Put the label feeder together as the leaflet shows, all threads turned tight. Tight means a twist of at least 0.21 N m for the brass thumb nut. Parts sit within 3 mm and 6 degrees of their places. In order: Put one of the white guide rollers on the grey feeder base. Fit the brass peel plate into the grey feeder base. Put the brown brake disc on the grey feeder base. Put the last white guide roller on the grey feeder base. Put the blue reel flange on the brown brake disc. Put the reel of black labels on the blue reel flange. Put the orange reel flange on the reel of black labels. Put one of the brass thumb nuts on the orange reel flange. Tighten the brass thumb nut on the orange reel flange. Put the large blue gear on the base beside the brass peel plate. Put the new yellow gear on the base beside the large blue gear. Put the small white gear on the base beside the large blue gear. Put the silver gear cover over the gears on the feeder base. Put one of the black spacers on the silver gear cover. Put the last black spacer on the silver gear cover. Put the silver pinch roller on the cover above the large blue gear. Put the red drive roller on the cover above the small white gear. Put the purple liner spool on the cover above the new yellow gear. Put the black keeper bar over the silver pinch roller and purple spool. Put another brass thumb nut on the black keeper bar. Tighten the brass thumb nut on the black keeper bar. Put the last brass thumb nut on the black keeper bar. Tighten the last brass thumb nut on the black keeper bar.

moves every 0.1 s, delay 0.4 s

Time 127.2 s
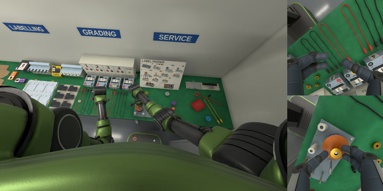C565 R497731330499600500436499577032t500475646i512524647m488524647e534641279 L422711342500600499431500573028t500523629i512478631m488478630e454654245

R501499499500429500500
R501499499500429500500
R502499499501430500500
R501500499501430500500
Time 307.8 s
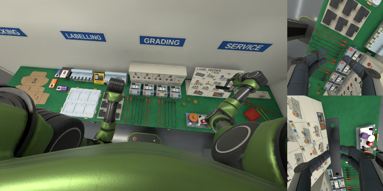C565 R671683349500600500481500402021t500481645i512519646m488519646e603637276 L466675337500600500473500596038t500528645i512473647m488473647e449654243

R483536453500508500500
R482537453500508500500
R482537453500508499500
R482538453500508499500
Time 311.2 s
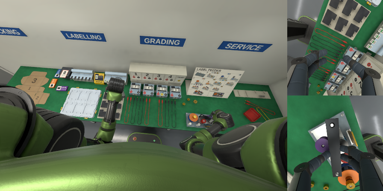C565 R651732299500600499454499411021t500481645i512519646m488519646e569654244 L466675337500600500473500596038t500528645i512473647m488473647e449654244

R498497499t500503499i500497499m500497499
R498496499t500499500i500501500m500501500
R499494501t500498500i500502500m500502500
R500486512500498500500t500497500i500503500m500503500
R500478525500496500500t500496500i500504500m500504500
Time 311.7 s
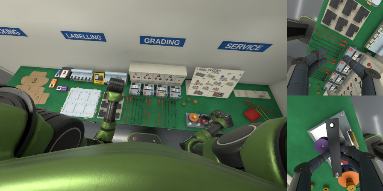C565 R651733299501600499453499411022t500480645i512519646m488519646e569654244 L466675337500600500473500596038t500528645i512473647m488473647e449654244

R498478543500492500500t500495500i500505500m500506500
R493484556500489500500t500495500i500505500
R488491564501487500500
R481495564501487500500
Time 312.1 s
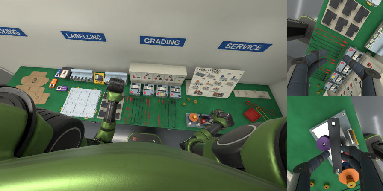C565 R651728304501600499456499410029t500476645i512523646m488523646e570654245 L466675337500600500473500596038t500528645i512473647m488473647e450654244

R473498562501487501500
R466500558501487501500
R459505553501487501500
R455511547501487500500
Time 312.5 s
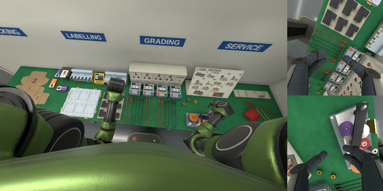C565 R648725323501600499468499405037t500472645i512527646m488526646e577653253 L466675337500600500473500596038t500528645i512473647m488473647e449654244

R453521540501488500500
R455530533501489500500
R466537522
R478537512501496501500
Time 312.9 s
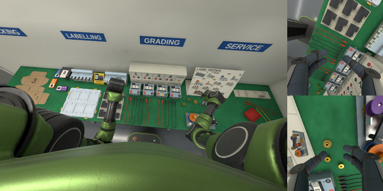C565 R636727343500600499484499401038t500472645i512527646m488527646e579651261 L466675337500600500473500596038t500528645i512473647m488473647e449654243

R490526504
R496513500501499500500
hold
hold
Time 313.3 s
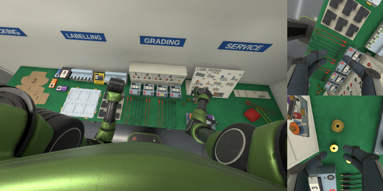C565 R623740352500600499494499400038t500472645i512527646m488527646e579649268 L467675337500600500473500596038t500528645i512473647m488473647e450654243

hold
R500506500
R500514501
R501517501500500501500
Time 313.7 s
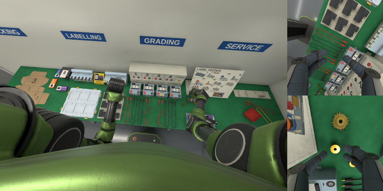C565 R622742353500600500494500400038t500472645i512527646m488527646e580648269 L466675337500600500473500596038t500528645i512473647m488473647e449654243

R500514500
R500507499
hold
hold
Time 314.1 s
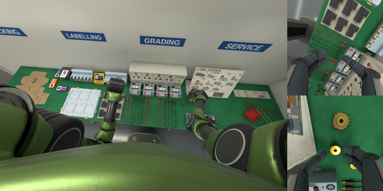C565 R622746353500600500495500400038t500472645i512527646m488527646e582647272 L466675337500600500473500596038t500528645i512473647m488473647e450654243

hold
hold
Rt500503500i500496500m500497500
Rt500504500m500496500
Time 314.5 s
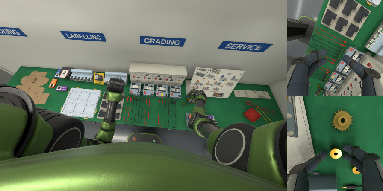C565 R622748353499600500494500400038t500472645i512527646m488527646e583646273 L466675337500600500473500596038t500528645i512473647m488473647e449654243

Rt500504500i500496500
Rt500504500i500496500m500496500
Rt500504500i500496500m500496500
Rt500504500i500496500m500496500
Rt500504500i500496500m500496500
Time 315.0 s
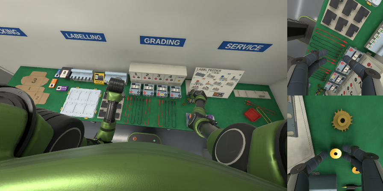C565 R622748353499600500494500400032t500475645i512524646m488524646e583646273 L466675337500600500473500596038t500528645i512473647m488473647e449654243

Rt500504500i500496500m500496500
Rt500499500i500501500m500496500
Rt500500501i500499500m500501500
Rt500505498i500496499m500498499
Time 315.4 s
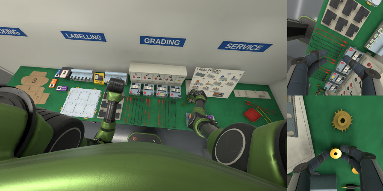C565 R622748353499600500494500400023t500479645i512520646m488519646e583646273 L466675337500600500473500596038t500528645i512473647m488473647e449654243

Rt500511496i500492498m500495498
R500497499501499499500t500508497i500495498m500495498
R500481499502498499500t500507498i500494498m500494499
R501462496504496498500t500507498i500493498m500494498
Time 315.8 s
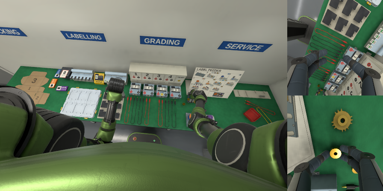C565 R622748353499600500494500400022t500480646i512519647m488518646e583646273 L466675337500600500473500596038t500528645i512473647m488473647e449654243

R505446490506488496500
R510440482507478494500t500509497i500492497m500493497
R516444473506464492500t500510496i500491497m500492497
R522454466504453490500t500511496i500490497m500491497
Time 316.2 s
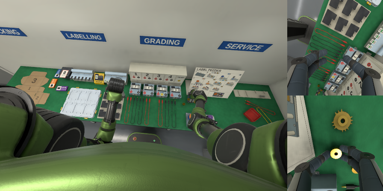C565 R622743353501600502497502400020t500482645i512519646m488518646e580648269 L466675336500600500473500596038t500528645i512473647m488473647e449654243

R526470462502445488500
R528482461501442487500
R528491461499442486500
R527496460497442484500
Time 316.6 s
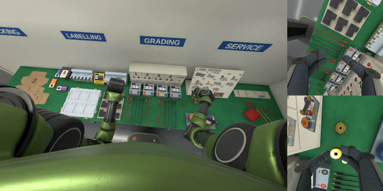C565 R627726347506599510525508404019t500482645i512518646m488517646e576652257 L467675337500600500473500596038t500528645i512473647m488473647e450654244

R526498459495443483500
R526499459493443482500
R526499460491444481500
R526500460489445480500
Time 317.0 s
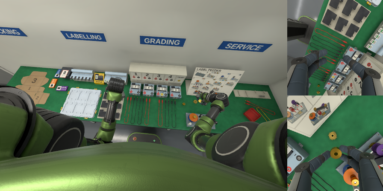C565 R636719334514597517581499441019t500482644i512518646m488517646e580651256 L466675337500600500473500596038t500528645i512473647m488473647e449654244

R526500460486445482500
R527500460483445484500
R527499461480445487500
R527500461478446491500
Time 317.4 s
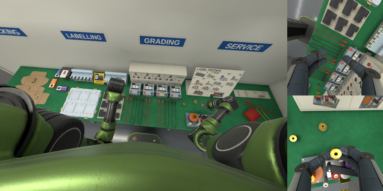C565 R646719320523595522597475505019t500482644i512518646m488517646e582651256 L466675337500600500473500596038t500528645i512473647m488473647e449654244

R527502463477446499500
R526505464476448508500
R524511468478453514500
R520515473482460517500
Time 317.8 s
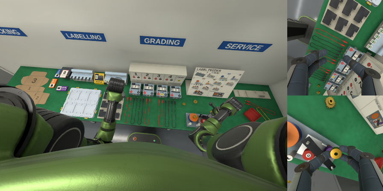C565 R655719306526594520566467567019t500482644i512518646m488517646e583651256 L466675337500600500473500596038t500528645i512473647m488473647e449654244

R513512483488474513500
R506506491
hold
hold
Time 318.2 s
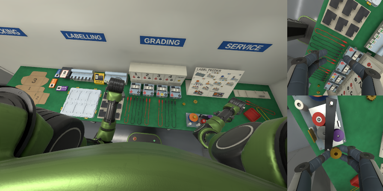C565 R664723293506600505511495599019t500482644i512518646m488517646e593647261 L466675337500600500473500596038t500528645i512473647m488473647e449654244

hold
hold
R499501499501500499500
R498504499
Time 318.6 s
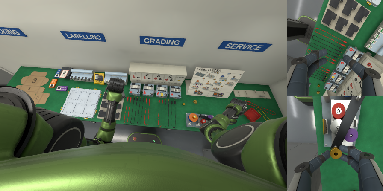C565 R666725291499600500500500600019t500482644i512518646m488517646e597645263 L466675337500600500473500596038t500528645i512473647m488473647e449654243

R498505498
R498505499
R499505499500500499500
R499506499
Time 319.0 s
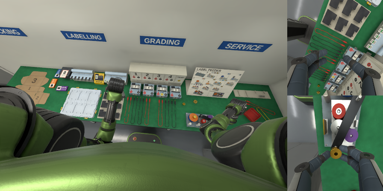C565 R666726291500600500500500600019t500482644i512518646m488517646e596645263 L466675337500600500473500596038t500528645i512473647m488473647e449654244

R499506499
R499505499
R499503499
R499501499
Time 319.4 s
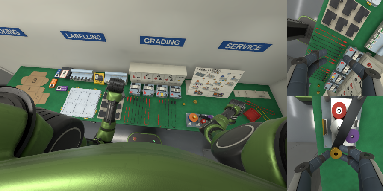C565 R665728291501600500500500600019t500482644i512518646m488517646e597645263 L466675337500600500473500596038t500528645i512473647m488473647e449654244

hold
hold
R498500499500502501500t500511496i500489496
R498500499500509501500t500512496m500490497
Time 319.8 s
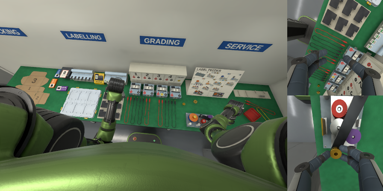C565 R666729291501600500500500600019t500482644i512518646m488517646e597644263 L466675337500600500473500596038t500528645i512473647m488473647e449654244

R498500499500528501500
R498500499500547500500i500489496
R498500499500561500500
R497500499500564501500
R498500499500553501500
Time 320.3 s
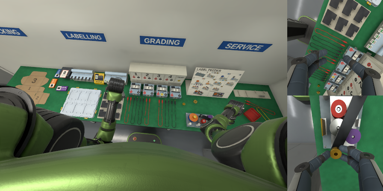C565 R665729291500600501506499600018t500482645i512518646m488517646e599643264 L466675337500600500473500596038t500528645i512473647m488473647e449654244

R498500499500539501500
R498500499500528501500
R498500499500524501500
R498500499500523501500
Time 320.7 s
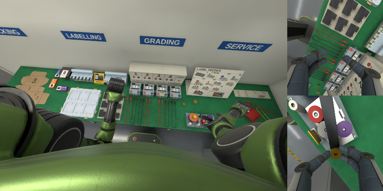C565 R665730291501600501568499573018t500482645i512517646m488517646e608638265 L466675337500600500473500596038t500528645i512473647m488473647e449654244

R498500499500526500500
R498500500500538500500
R498500500500552500500
R498500500501563500500
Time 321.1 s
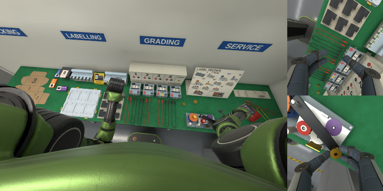C565 R665730291500600500589500545018t500482645i512517646m488517646e611637264 L466675337500600500473500596038t500528645i512473647m488473647e449654244

R499500500501567500500
R499500500501569500500
R499500500501569500500
R499500500501569500500
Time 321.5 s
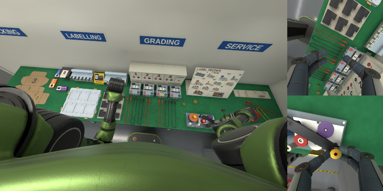C565 R665730291500600499599500488018t500482645i512517646m488517646e609640259 L466675337500600500473500596038t500528645i512473647m488473647e449654244

R499500500501569500500
R500500499501569500500
R500500499501569499500
R500500499500568499500
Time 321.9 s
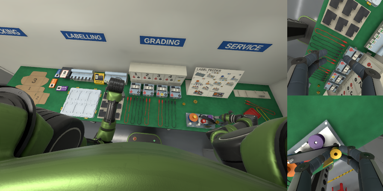C565 R665730292500600499559499419018t500482645i512517646m488517646e598647252 L466675337500600500473500596038t500528645i512473647m488473647e449654244

R499500499500567499500
R499500499500563499500
R499500498501558498500
R499500499501547498500i500491497m500492497
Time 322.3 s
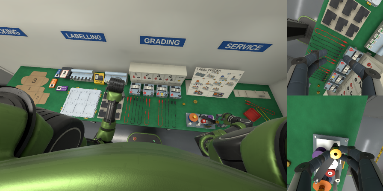C565 R665730292499600499491499400018t500481645i512517646m488516646e584652248 L466675337500600500473500596038t500528645i512473647m488473647e449654244

R499499499501529498500
hold
hold
hold
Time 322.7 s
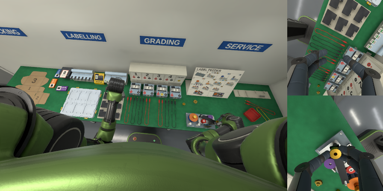C565 R666730291499600500426499433018t500481645i512517646m488516646e576653246 L466675337500600500473500596038t500528645i512473647m488473647e449654244

hold
R499498499499497500500t500507498i500495499m500496499
R499497499500492500500t500501500i500499500m500499500
R499496499500477500500t500499500i500501500m500501500
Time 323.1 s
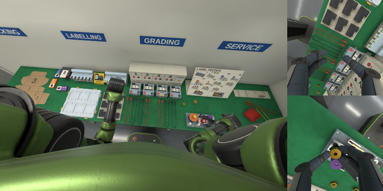C565 R666730292500600500415500447018t500481645i512517646m488516646e575654246 L466675337500600500473500596038t500528645i512473647m488473647e449654244

R499496499500462500500t500498500i500502500m500503500
R499496499500448500500t500497500i500504500m500504500
R499496499500439500500
R500497500501433500500t500498499
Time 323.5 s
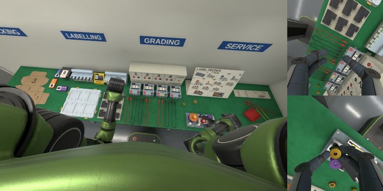C565 R665729291500600500421500438021t500479646i512518646m488517646e575654246 L466675337500600500473500596038t500528645i512473647m488473647e449654244

R500498500501430500500
R500499500501429500500m500502500
R499499500501429500500t500499500i500501500m500503500
R499498499501429501500i500502500
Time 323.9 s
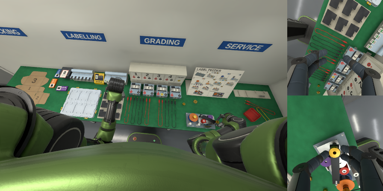C565 R665728291500600499478499403028t500476645i512522646m488520646e582652247 L466675337500600500473500596038t500528645i512473647m488473647e450654244

R499498499500430501500
R499498498500430501500
R498498498499430500500
R498498498499430500500
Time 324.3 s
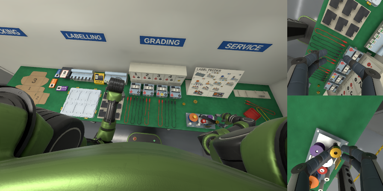C565 R665729292501600500567500426031t500475645i512523646m488523646e596647252 L466675337500600500473500596038t500528645i512473647m488473647e449654244

R498498499499430500500
R499498499499429501500
R499499499500429501500
R499498499500430501500
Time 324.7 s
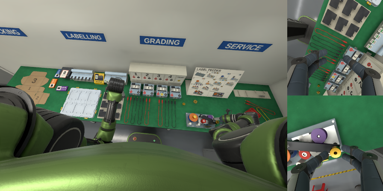C565 R665728291501600500600499501031t500475645i512524646m488524646e607640259 L466675337500600500473500596038t500528645i512473647m488473647e449654244

R499499498500430500500
R499499499499430499500
R499499499499429499500
R499499499499429499500
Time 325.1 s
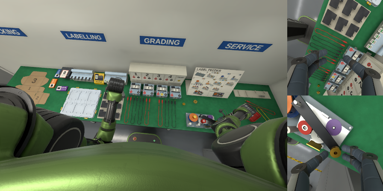C565 R665728291500600501573500569031t500475645i512524646m488524646e608639265 L466675337500600500473500596038t500528645i512473647m488473647e449654243

R500499499499430500500
R499499499500430500500
R500499499500430500500
R499499499500430499500
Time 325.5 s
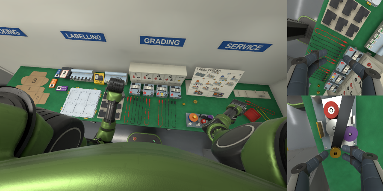C565 R665728291500600501496499600031t500475645i512524646m488524646e596645263 L466675337500600500473500596038t500528645i512473647m488473647e449654243

R499499499500430499500
R499499500501432499500
R499501500501437499500
R500502500502443499500
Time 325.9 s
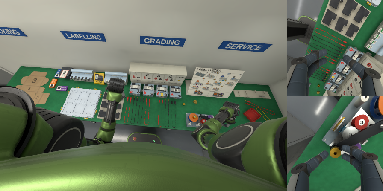C565 R666728291499600500422499563031t500475645i512524646m488524646e584651255 L466675337500600500473500596038t500528645i512473647m488473647e449654244

R501501499501460499500
R502500499501479498500
hold
hold
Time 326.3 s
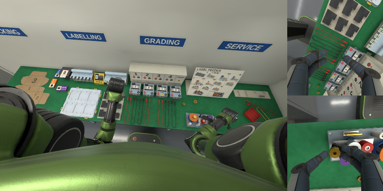C565 R666729292499600499401499483031t500475645i512524646m488524646e576653248 L466675337500600500473500596038t500528645i512473647m488473647e450654244

hold
hold
hold
R498499499
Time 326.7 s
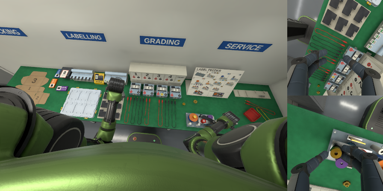C565 R666729291501600500404501472031t500475645i512524646m488524646e575653247 L466675337500600500473500596038t500528645i512473647m488473647e449654244

R498499498500500501500
hold
R499499499
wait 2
R500500499500503500500t500504500i500495500m500496500
R501500499500508500500
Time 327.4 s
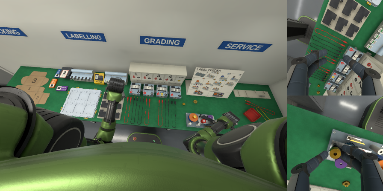C565 R666729291500600500404500472031t500475645i512524646m488524646e574654247 L466675337500600500473500596038t500528645i512473647m488473647e449654244

R500500499500523500500
R500500499500538500500t500504500i500496500m500496500
R499499499500551500500m500496500
R500499499500561499500t500501500i500499500m500500501
R500499499500567499500t500507497i500495498m500496498
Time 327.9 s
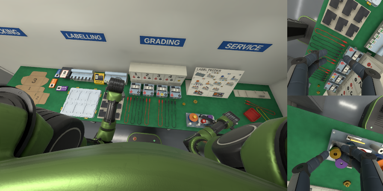C565 R666729291499600500402499482024t500479645i512520646m488520646e575653248 L466675337500600500473500596038t500528645i512473647m488473647e449654244

R500499499499570499500t500514494i500490496m500491496
R500498499499570500500t500516494i500489496m500488495
R500498500499571500500t500515494i500489496m500488496
R499498500500571500500i500488496m500487496
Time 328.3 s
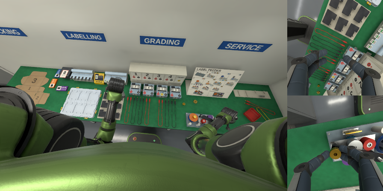C565 R666730291499600500408499538022t500479645i512518646m488519647e581652253 L466675337500600500473500596038t500528645i512473647m488473647e449654244

R499498500500571500500
R500498500500570500500
R500498500500570501500
R500498500500571501500
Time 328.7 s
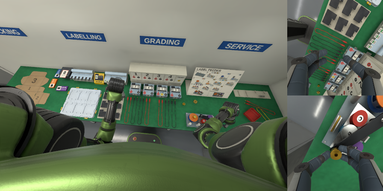C565 R665730291500600500478500598018t500482644i512516646m488518646e594646262 L466675337500600500473500596038t500528645i512473647m488473647e449654244

R500498499501571501500
R500498499501571500500
R500498499501571500500
R500498499501571500500t500513495i500489496m500488495
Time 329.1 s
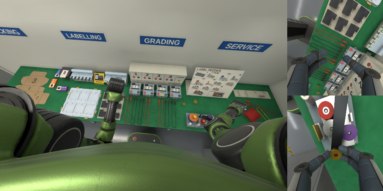C565 R665730291501600500558500581018t500482644i512516646m488518646e607639266 L466675337500600500473500596038t500528645i512473647m488473647e449654243

R500498499501572500500
R500498499502572500500
R500498499502572500500
R499498499502571500500
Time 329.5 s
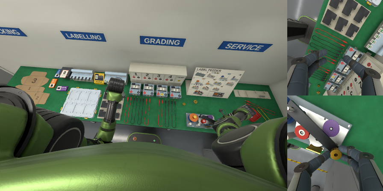C565 R665730291501600499599499510018t500482644i512516646m488518646e610638261 L466675336500600500473500596038t500528645i512473647m488473647e449654243

R499498499502571499500
R499498499501572499500
R499498499501572499500
R499498499502572499500
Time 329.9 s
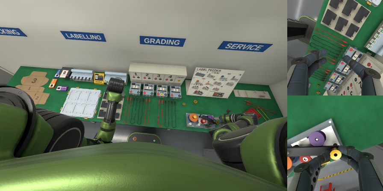C565 R665730291500600499580499440018t500481644i512516646m488517645e601645253 L466675336500600500473500596038t500528645i512473647m488473647e449654243

R499498499502572498500
R499498499501569498500
R499498499501563498500t500515494
R499498500501556498500
